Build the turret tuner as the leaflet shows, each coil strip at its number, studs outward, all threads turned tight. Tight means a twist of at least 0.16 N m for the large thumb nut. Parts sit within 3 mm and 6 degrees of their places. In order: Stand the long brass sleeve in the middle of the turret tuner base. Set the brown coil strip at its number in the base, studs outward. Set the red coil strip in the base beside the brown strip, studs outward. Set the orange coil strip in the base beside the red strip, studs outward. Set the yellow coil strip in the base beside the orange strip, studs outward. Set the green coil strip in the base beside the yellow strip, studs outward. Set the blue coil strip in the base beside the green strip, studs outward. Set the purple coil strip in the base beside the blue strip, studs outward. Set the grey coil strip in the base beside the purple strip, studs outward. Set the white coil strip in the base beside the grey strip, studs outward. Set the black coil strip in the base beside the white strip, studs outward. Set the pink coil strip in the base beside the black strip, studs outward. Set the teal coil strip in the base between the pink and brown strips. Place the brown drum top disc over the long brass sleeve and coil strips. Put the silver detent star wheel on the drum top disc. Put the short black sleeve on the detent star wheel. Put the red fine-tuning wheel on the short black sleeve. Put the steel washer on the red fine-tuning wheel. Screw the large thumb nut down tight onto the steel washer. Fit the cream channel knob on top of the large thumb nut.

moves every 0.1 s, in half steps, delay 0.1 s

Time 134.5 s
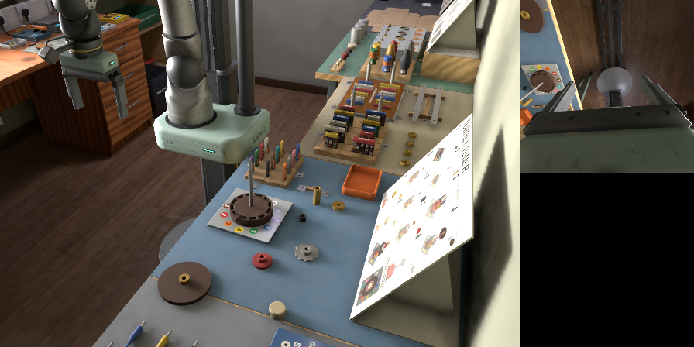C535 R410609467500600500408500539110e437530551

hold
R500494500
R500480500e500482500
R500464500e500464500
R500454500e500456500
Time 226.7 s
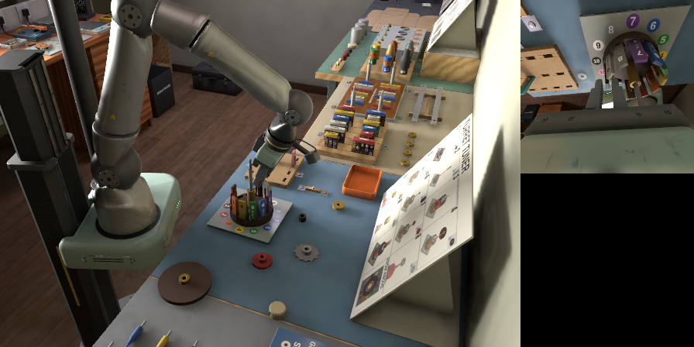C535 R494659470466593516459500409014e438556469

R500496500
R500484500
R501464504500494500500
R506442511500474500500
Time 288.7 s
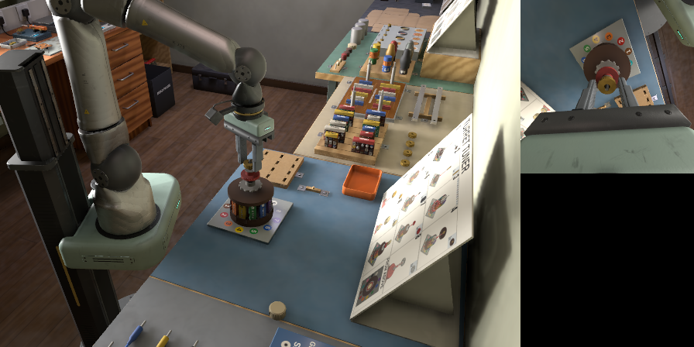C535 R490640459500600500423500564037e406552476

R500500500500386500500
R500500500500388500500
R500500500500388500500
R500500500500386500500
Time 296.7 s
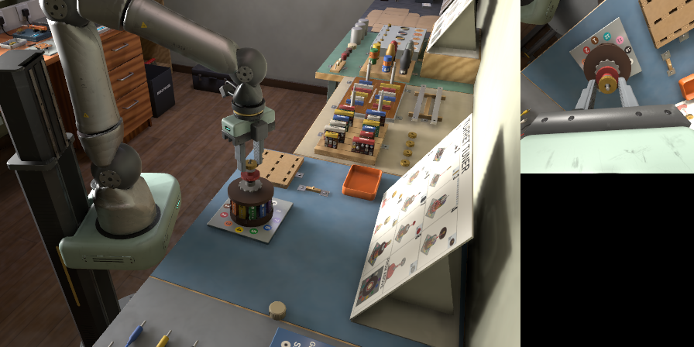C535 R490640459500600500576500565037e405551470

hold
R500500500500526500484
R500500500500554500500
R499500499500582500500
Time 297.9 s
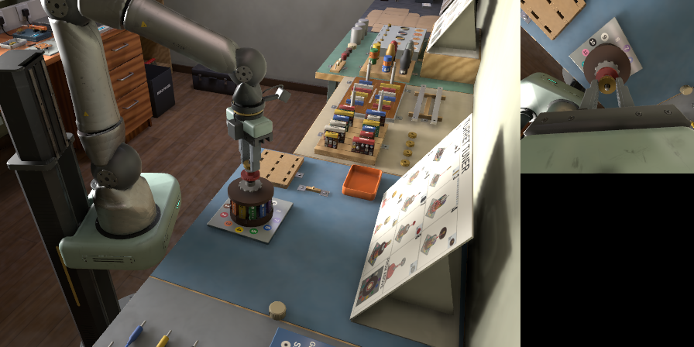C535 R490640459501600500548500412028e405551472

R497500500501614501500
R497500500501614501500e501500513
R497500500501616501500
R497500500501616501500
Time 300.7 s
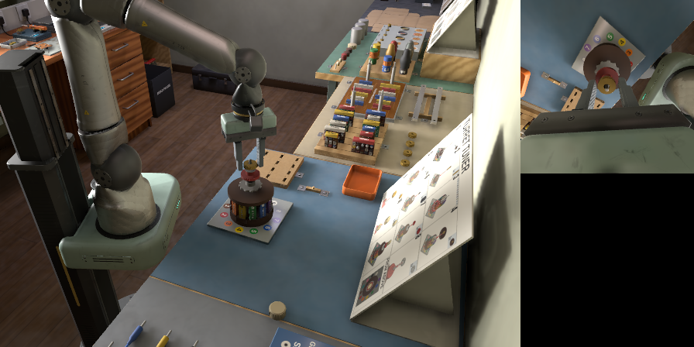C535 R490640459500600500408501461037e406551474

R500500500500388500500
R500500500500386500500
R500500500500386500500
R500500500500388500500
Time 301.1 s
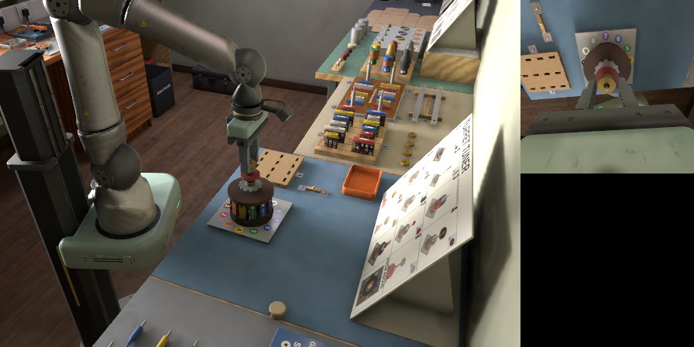C535 R490640459500600501470501405037e406551473

R500500500499388499500
R500500500499386499500
R500500500500386500500
R500500500500388500500
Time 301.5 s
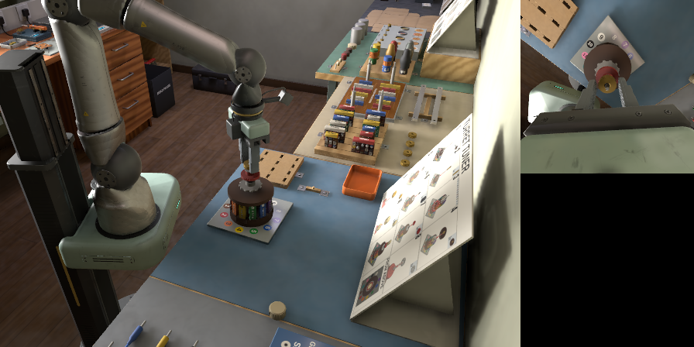C535 R490640459500600500554500416037e405551472

R500500500499388499500
R500500500499386499500
R500500500500386500500
R500500500500388500500
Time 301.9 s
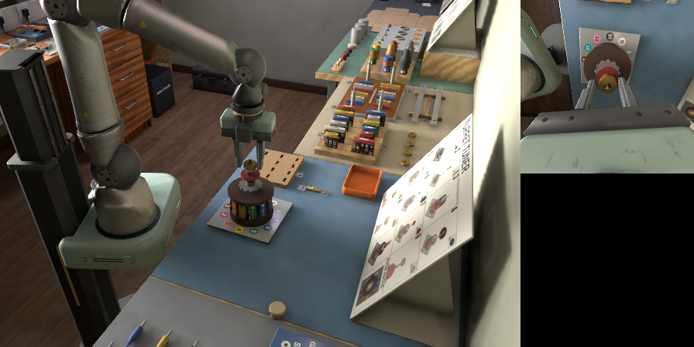C535 R490640459500600500599500487037e405551471

R500500500500390500500
R500500500500410500500
R500500500499436499500
R500500500499466499500
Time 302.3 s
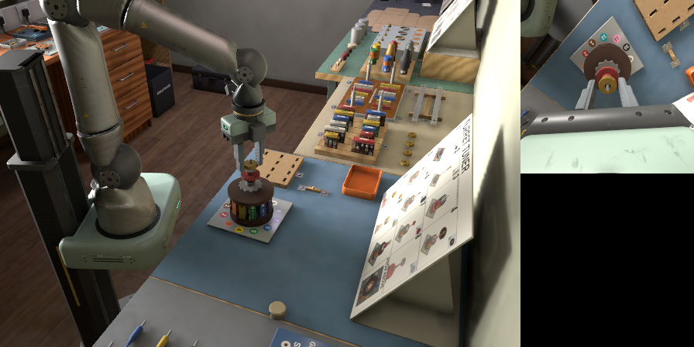C535 R490640459500600500582500557037e405551470

R500500500500490500500
hold
hold
R500500500500524500484
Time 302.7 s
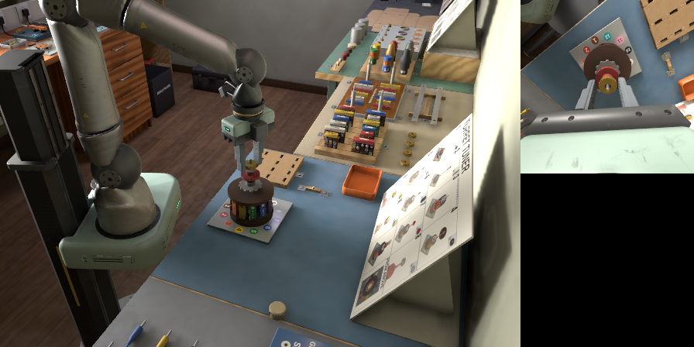C535 R490640459500600500576500565037e405551470

R500500500500552500500
R499500499500582500500
R499500499500604500500
R499500499501612501500
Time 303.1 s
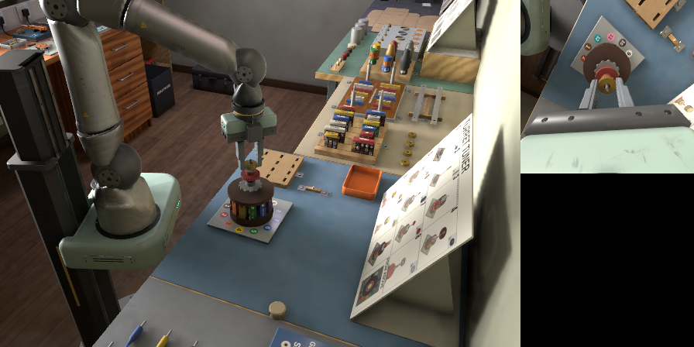C535 R490640459500600500597500523028e405551470

R499500499501614501490
R499500499500614500500
R499500499500614500500
R499500499501616501500
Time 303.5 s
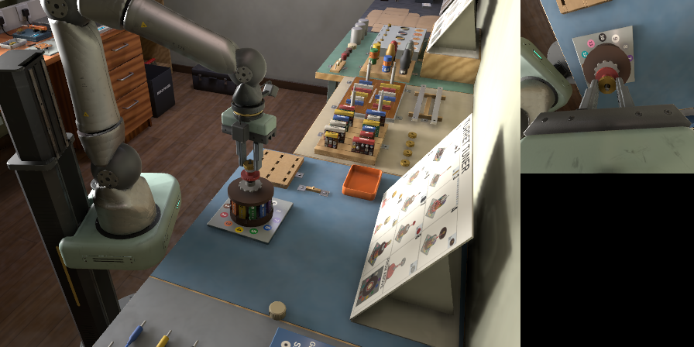C535 R490640459501600500574500433028e405551471

R499500499501616501500
R499500499501614501500
R497500500501614501500
R497500500501614501500
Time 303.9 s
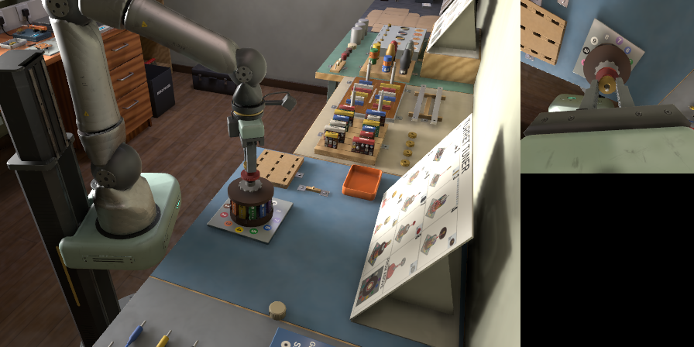C535 R490640459501600500496500400028e405551472

R497500500501614501500
R497500500503614500500
R497500500503614500500e501500513
R497500500503614500500
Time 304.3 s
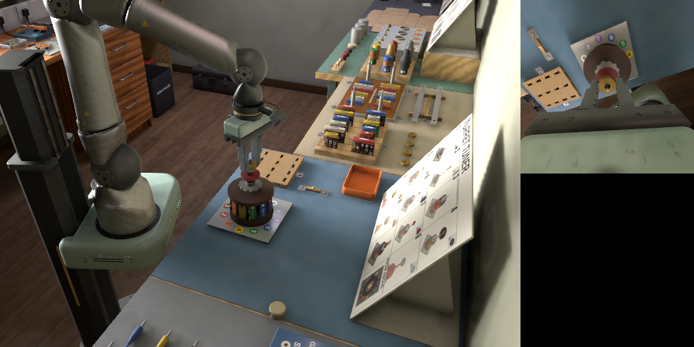C535 R490640459500600500421500439028e406551474

R497500500503616500500
R497500500501614499500
R497500500500614500500
R497500500500614500500
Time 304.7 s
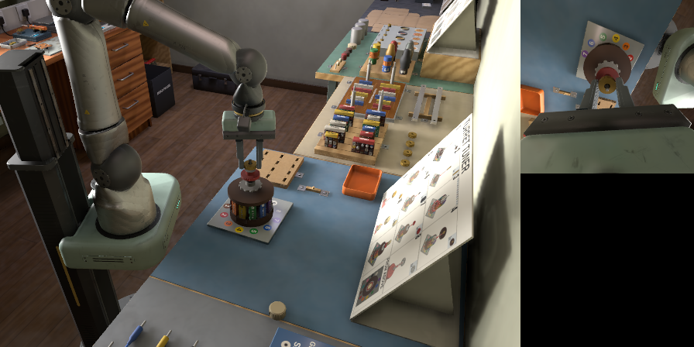C535 R490640459500600500402500521028e406551475

R497500500500614500500
R499500499500614500500
R499500499500610500500
R499500499500592500500
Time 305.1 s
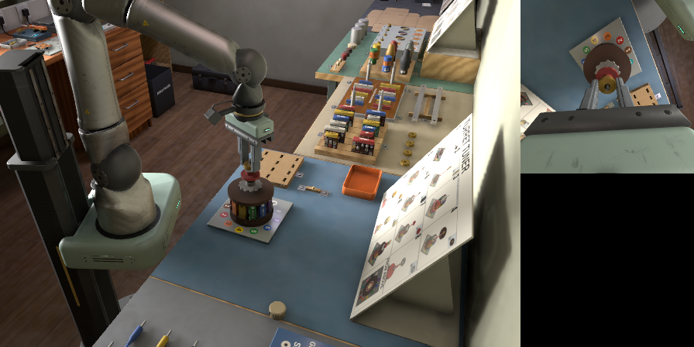C535 R490640459500600500443500582028e406551476

R499500499500566500500
R499500499500536500500
R499500499500508500510
R499500499500478500508
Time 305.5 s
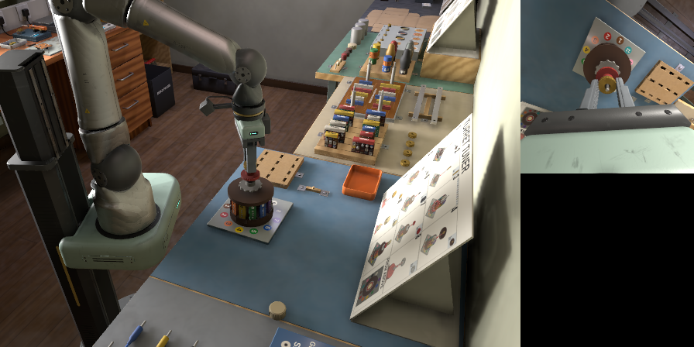C535 R490640459500600500481500598028e406551477

R500500500500450500500
R501500501500420500500
R500500500500398500500
R500500500500388500500
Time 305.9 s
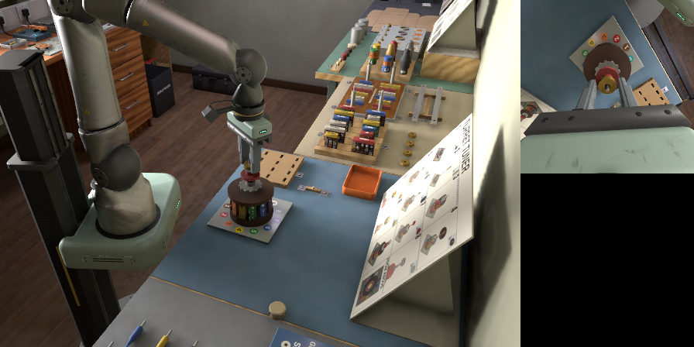C535 R490640459500600500430500572036e406551476

R500500500500386500500
R500500500500386500500
R500500500500388500500
R500500500500388500500
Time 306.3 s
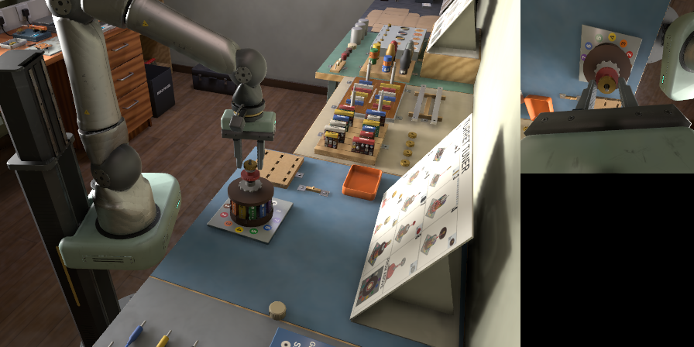C535 R490640459500600500400500504036e406551475

R500500500500386500500
R500500500500386500500
R500500500500388500500
R500500500500388500500
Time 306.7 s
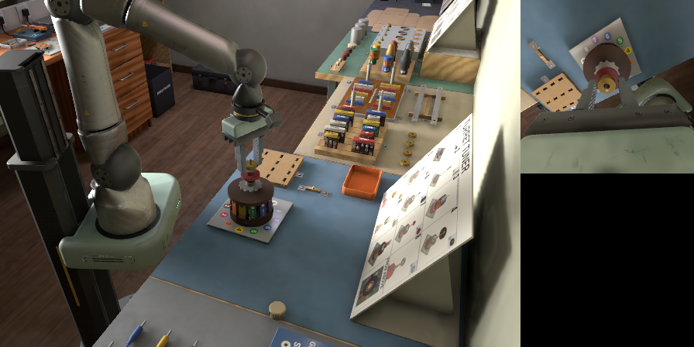C535 R490640459500600500433500426036e406551474

R500500500500386500500
R500500500500386500500
R500500500500388500500
R500500500500388500500
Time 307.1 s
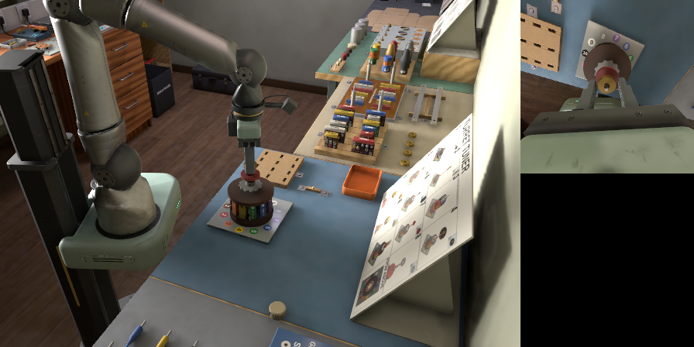C535 R490640459500600500513500401036e406551473

R500500500499386499500
R500500500499386499500
R500500500500388500500
R500500500500388500500
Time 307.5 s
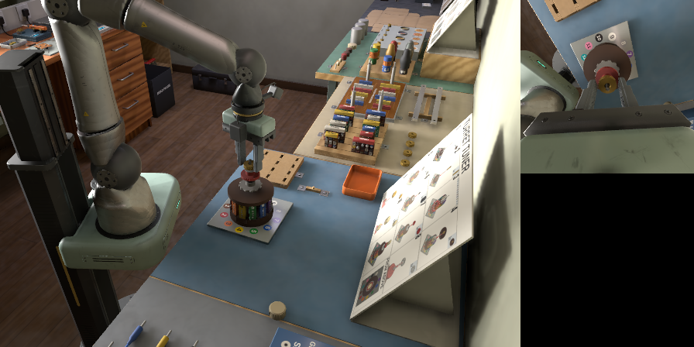C535 R490640459500600500590500456036e406551471

R500500500500386500500
R500500500500386500500
R500500500500392500500
R500500500500410500500
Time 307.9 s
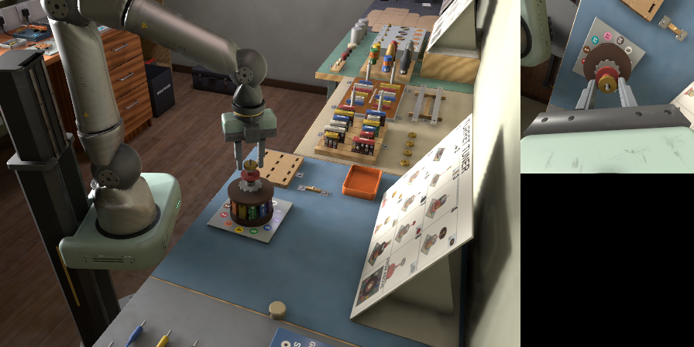C535 R490640459500600500596500529036e406551471

R500500500500436500500
R500500500500466500500
hold
hold
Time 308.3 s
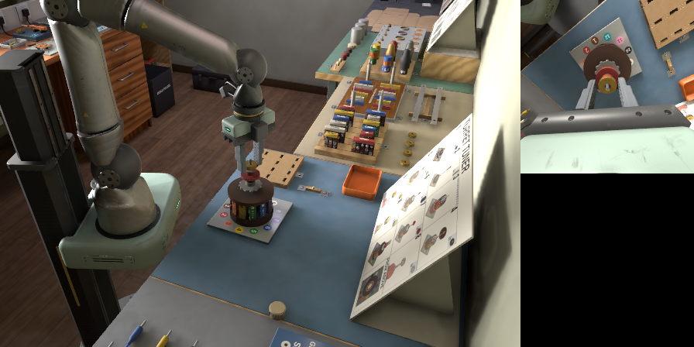C535 R490640459500600500576500565036e406551470

R500500500500522500485
R500500500500550500500
R500500500500576500500
R499500499500598500500
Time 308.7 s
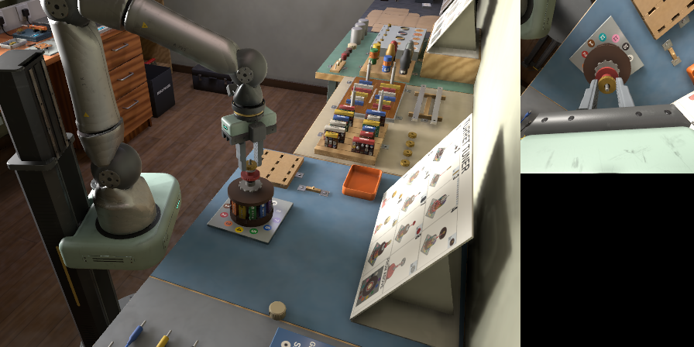C535 R490640459500600500594500535028e406551470

R499500499500606500500
R499500499500608500500
R499500499500610500490
R499500499500610500500
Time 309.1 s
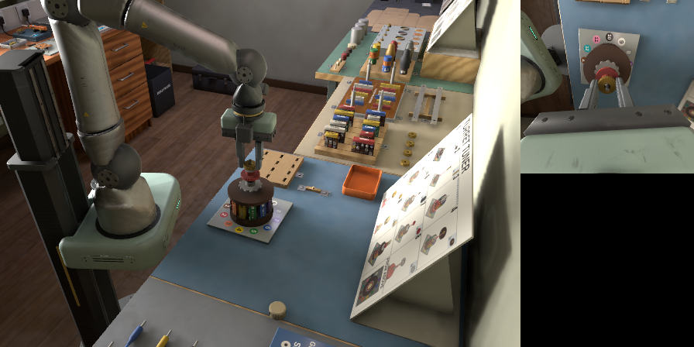C535 R490640459500600500594500465028e405551471

R499500499500608500500
R499500499500610500500
R499500499501610501500
R499500499501610501500
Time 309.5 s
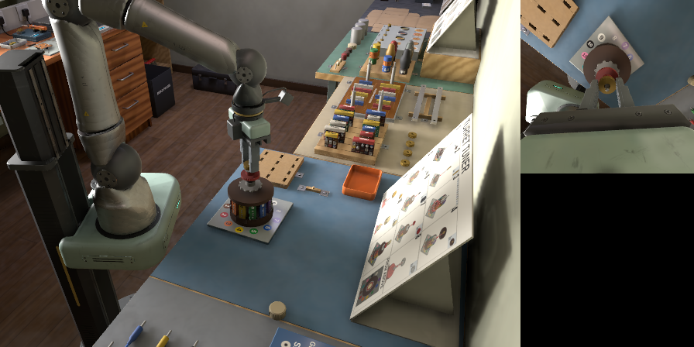C535 R490640459500600500536500407028e406551472

R497500500500608500500
R497500500501608501500
R497500500501608501500
R497500500501608501500
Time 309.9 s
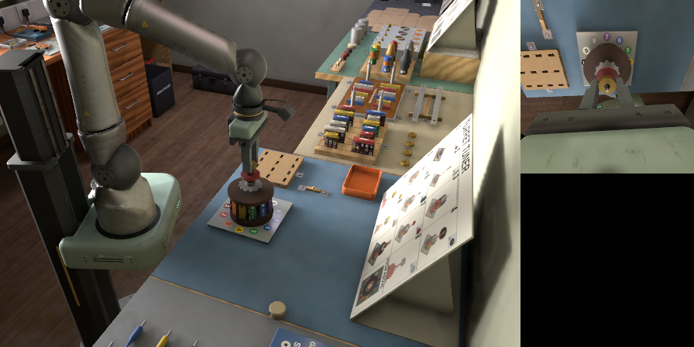C535 R490640459500600500447500415028e406551473

R497500500501610501500
R497500500500610500500
R497500500500608500500
R497500500503608500500e501500513
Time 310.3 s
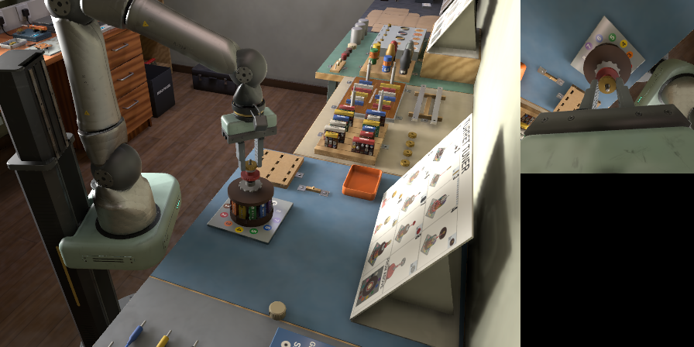C535 R490641459500600500401500483028e406551474

R497500500501602499500
R497500500500592500500
R497500500500574500500
R499500499500560500500
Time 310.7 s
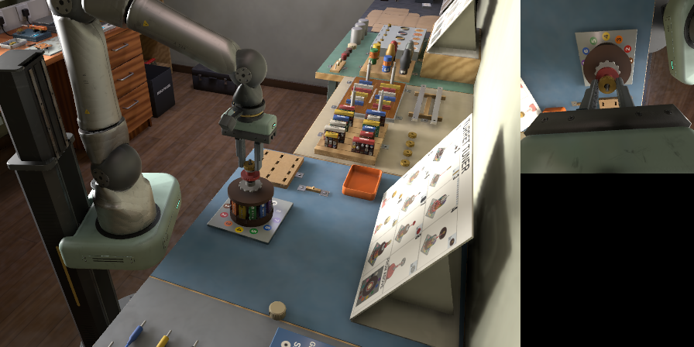C535 R490641459500600500410500544028e406551475

R499500499500554500500
R499500499500550500500
R499500499500532500500
hold
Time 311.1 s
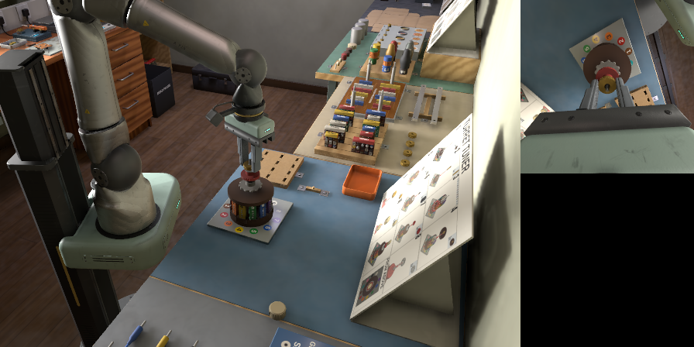C535 R490641459500600500433500574028e406551476

hold
R500500500500532500500
R500500500500556500500
R500500500500540500500
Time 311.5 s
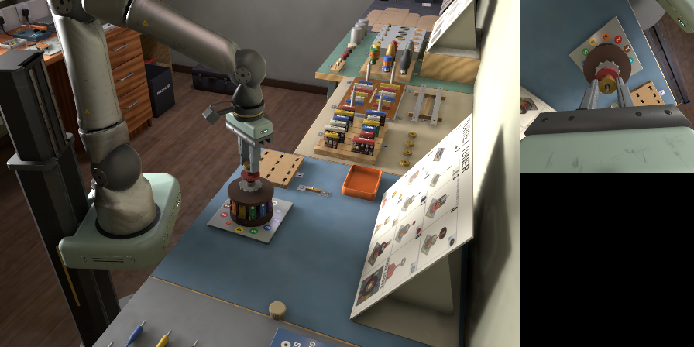C535 R490641459500600500451500587028e406551476

hold
hold
R500500500500526500500
R500500500500544500500
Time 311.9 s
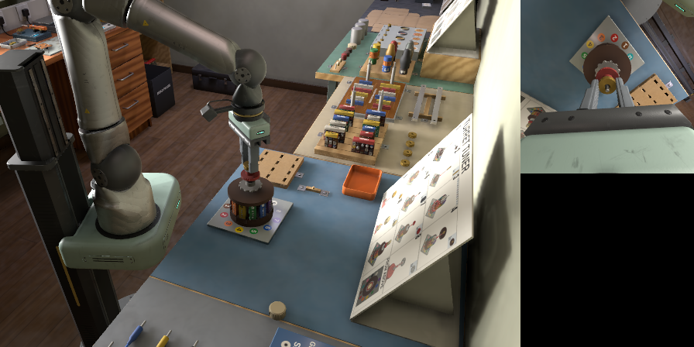C535 R490641459500600500457500590028e406551476

R500500500500534500500
hold
hold
R500500500500504500511
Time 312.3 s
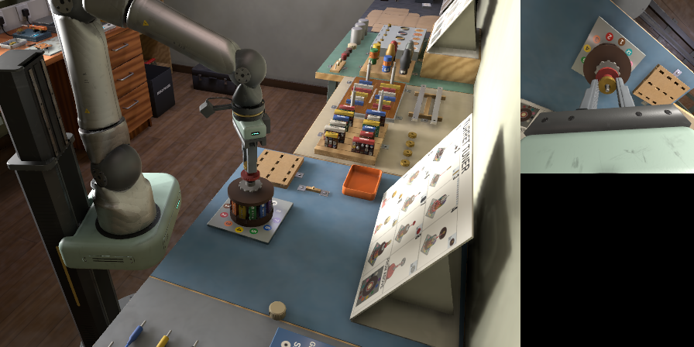C535 R490641459500600500473500596028e406551477

hold
hold
hold
R500498500
R500484500
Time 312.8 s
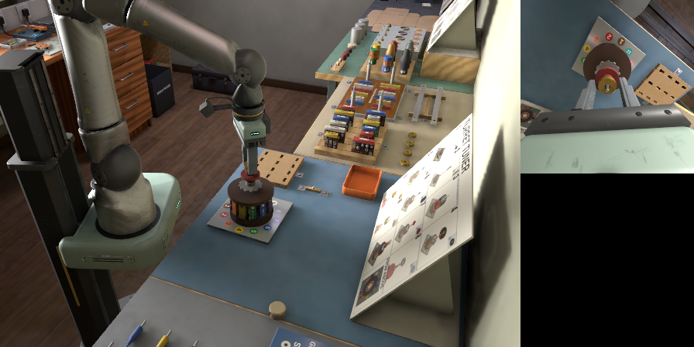C535 R490641459500600500475500597039e406551477

R500468497
R503446480500494500500
R508436459500488500500
R514470428500482500500
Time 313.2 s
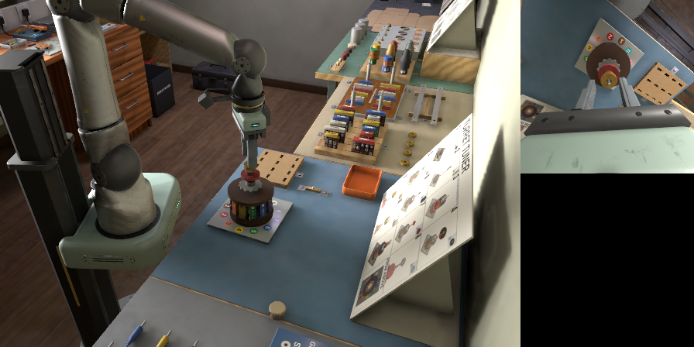C535 R490633457500600500473500596039e405552477

R520516403500476500503
R522544394500472500500
R520556397500470500500
R520560400500468500500
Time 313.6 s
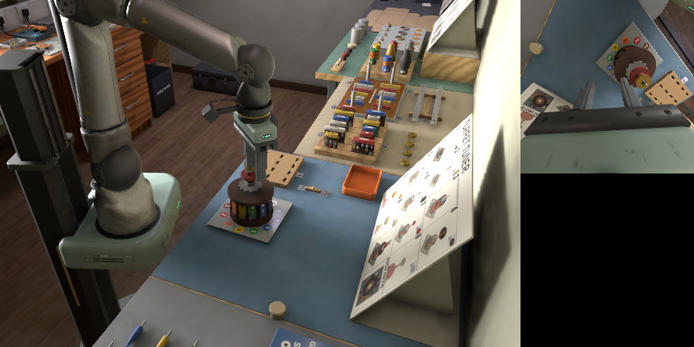C535 R494634438500600501457500590042e413551471

R520560400499468499505
R520560400497468500500
R518560398497468500500
R520560400499470499500
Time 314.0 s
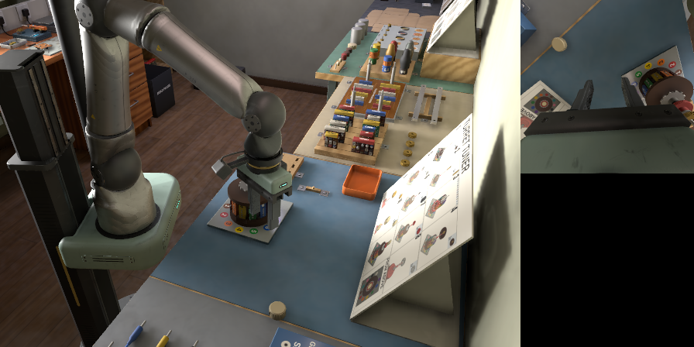C535 R499649413500600500434499575047e430555455

R518560401499474499500
R519560408500478500500e546534427
R516558420500482500503
R509546446499490499500
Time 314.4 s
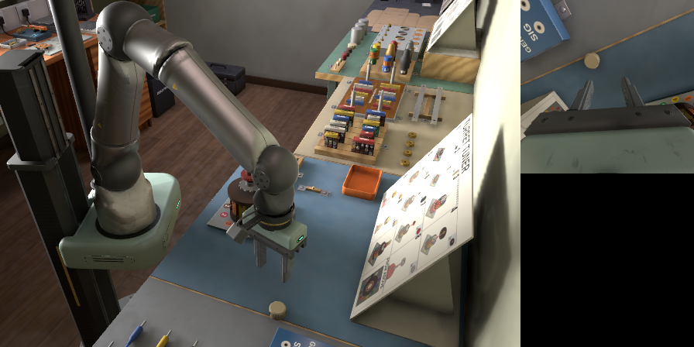C535 R502660394500600501422499562047e439560443

R506532475499496499500
R503514492
hold
hold
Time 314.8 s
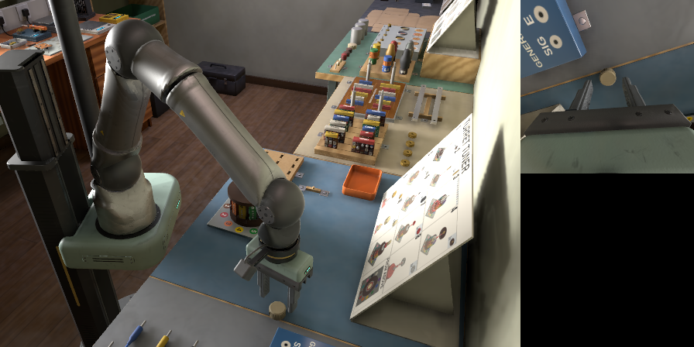C535 R504668386500600500419500558050e443564436

R499500501
hold
hold
hold
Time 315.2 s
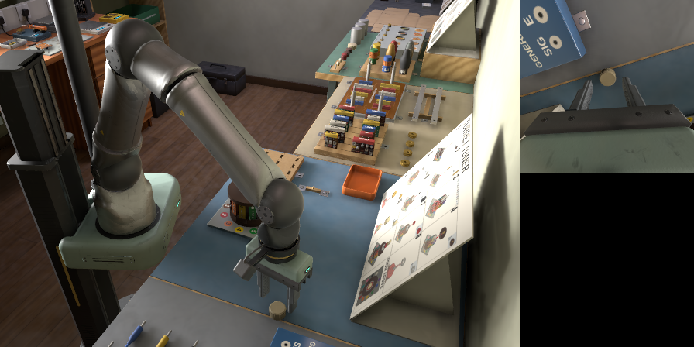C535 R503668386500600500419500558050e443564436

R500514500
R500530503
R500536503
R500530500
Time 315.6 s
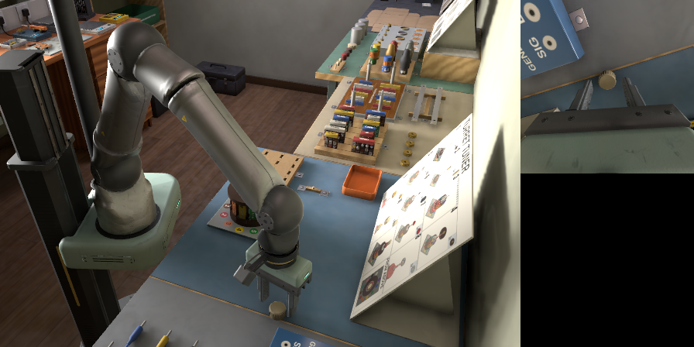C535 R503673387500600500419500558050e445565435

R500520500
hold
hold
R500498500500500500466
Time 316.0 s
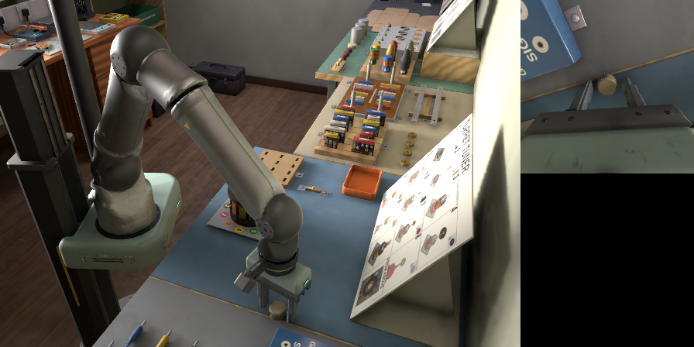C535 R503676387500600500419500558050e445566434

hold
hold
hold
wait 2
R500486503
